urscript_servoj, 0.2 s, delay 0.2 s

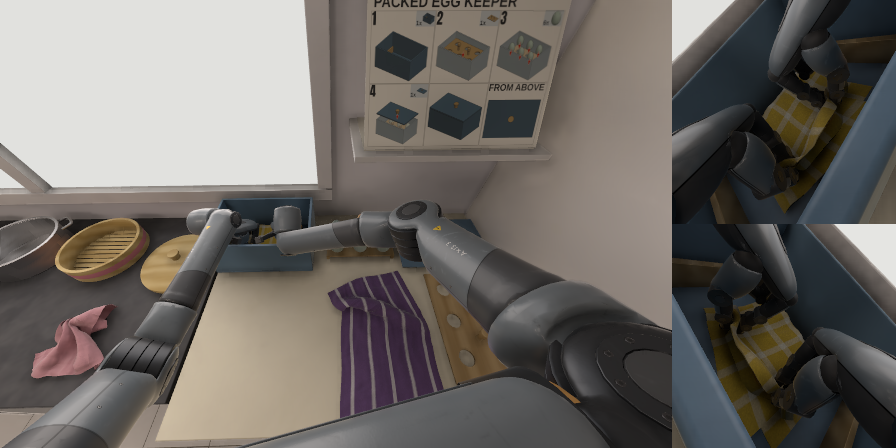R joints 69 16 -95 62 45 -43 71, 650 71 807, -7 0 -100, 96 26 -7, 1, tips 15 31 124, 24 47 124, 6 48 124, -14 42 57. L joints 32 18 -18 68 39 -63 -20, 666 173 807, -8 1 -100, -80 59 7, 1, tips 17 -27 123, 23 -44 123, 6 -45 123, -14 -43 57. Torso joints 702. Base. Camera 127 -16 1455, 66 -14 -74, -20 -98 0
servoj([1.2051, 0.2810, -1.6613, 1.0866, 0.7900, -0.7420, 1.2473]) # right
rq_move(253) # right
set_thumb([0.015, 0.031, 0.124]) # right
set_index([0.024, 0.047, 0.124]) # right
set_middle([0.006, 0.048, 0.124]) # right
set_ring([-0.014, 0.042, 0.057]) # right
servoj([0.5608, 0.3086, -0.3100, 1.1859, 0.6855, -1.0945, -0.3531]) # left
rq_move(253) # left
set_thumb([0.017, -0.027, 0.123]) # left
set_index([0.023, -0.044, 0.123]) # left
set_middle([0.006, -0.045, 0.123]) # left
set_ring([-0.014, -0.043, 0.057]) # left
set_torso([0.702])
set_base([0.000, 0.000, 0.0000])

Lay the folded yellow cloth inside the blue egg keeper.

servoj([1.1985, 0.2789, -1.6630, 1.0890, 0.7826, -0.7436, 1.2552]) # right
rq_move(129) # right
set_thumb([0.017, 0.015, 0.123]) # right
set_index([0.027, 0.081, 0.123]) # right
set_middle([0.006, 0.079, 0.123]) # right
set_ring([-0.013, 0.040, 0.066]) # right
servoj([0.5491, 0.3114, -0.3091, 1.1973, 0.6854, -1.0970, -0.3530]) # left
rq_move(131) # left
set_thumb([0.016, -0.016, 0.124]) # left
set_index([0.027, -0.082, 0.123]) # left
set_middle([0.006, -0.080, 0.124]) # left
set_ring([-0.013, -0.040, 0.067]) # left
